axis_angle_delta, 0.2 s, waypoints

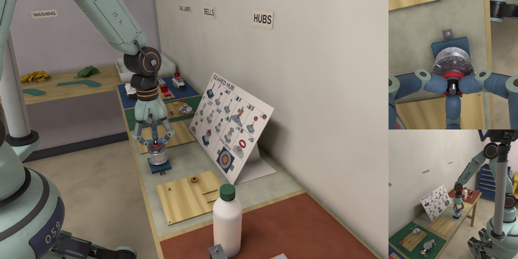R 281 215 89, 0 0 -100, -93 36 0, 15, tips 0 -16 133, 13 8 133, -13 8 133. Base. Camera 426 -438 490, -3 87 -48, 100 0 -6

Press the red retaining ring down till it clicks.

position: 0.0 0.0 -0.5; gripper: 1.6; thumb: 0.0 0.0 0.0; index: 0.0 0.0 0.0; middle: 0.0 0.0 0.0
base: 0.0 0.0 0.0
